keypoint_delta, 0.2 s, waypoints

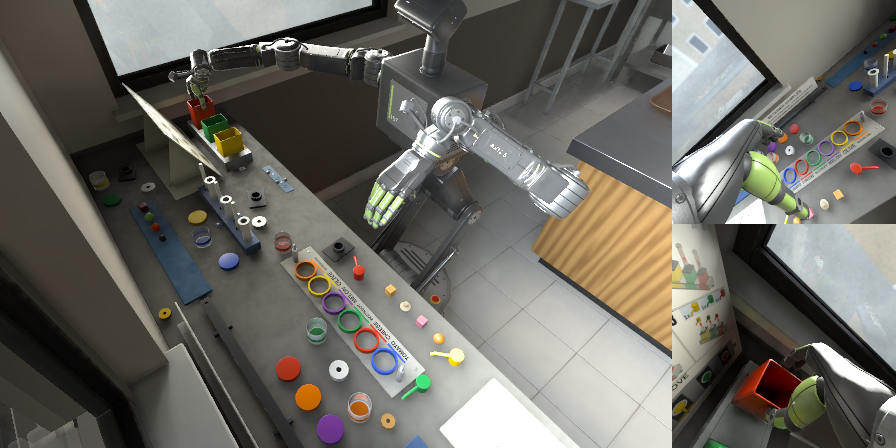R -521 827 1415, 2 100 1, -60 1 80, 53, tips 16 10 124, 24 78 125, 6 78 125, -10 43 56, -22 42 50. L 123 613 629, 0 100 0, 84 0 54, 96, tips 15 12 123, 21 -106 124, 4 -106 125, -13 -107 122, -28 -104 102. Base. Camera 962, 0 73 68, 100 -1 0

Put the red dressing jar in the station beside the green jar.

R500516500492499512510499488t500521497i499488498m500490497r500500500l500500500 L500500500 B500500500
